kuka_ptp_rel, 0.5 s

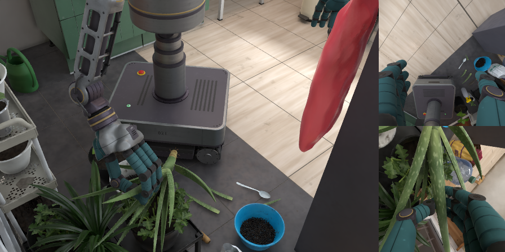R joints 87 66 -19 84 -66 -51 -6, 91 -944 640, 52 -40 -76, 83 1 56, 0, tips 0 -17 231, 37 14 236, 0 10 233, -37 12 234. L joints -28 79 -18 77 -2 33 114, 712 -99 740, 0 0 -100, 0 -100 0, 202, tips 0 120 232, 37 -117 234, 0 -117 234, -37 -117 234. Torso joints 180. Camera 320 -1622 1582, -10 72 -69, 99 13 0

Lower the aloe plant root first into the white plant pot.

R: PTP_REL {A1 2.80, A2 1.18, A3 -1.26, A4 -6.39, A5 -12.25, A6 -7.16, A7 15.39}
R: SET_index({index_x 0.0, index_y -1.1, index_z -0.4})
L: PTP_REL {A1 0.02, A2 0.03, A3 0.01, A4 -0.05, A5 0.00, A6 0.03, A7 -0.03}
